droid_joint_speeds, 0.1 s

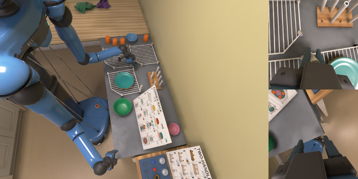R joints 44 3 91 23 -93 -38, 410 -417 901, 27 27 -92, -4 -96 -29, 64. L joints 27 -2 96 14 -68 -29, 499 372 911, 50 0 -87, 1 -100 0, 18. Torso joints 818. Base. Camera 467 -425 1997, 4 44 -90, 100 6 7

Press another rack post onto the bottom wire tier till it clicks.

[0.01, 0.00, 0.01, 0.00, 0.00, -0.01, 0.32, 0.00, 0.01, -0.20, 0.02, 0.19, -0.05, 1.00, 0.000, 0.000, 0.000, 0.00]
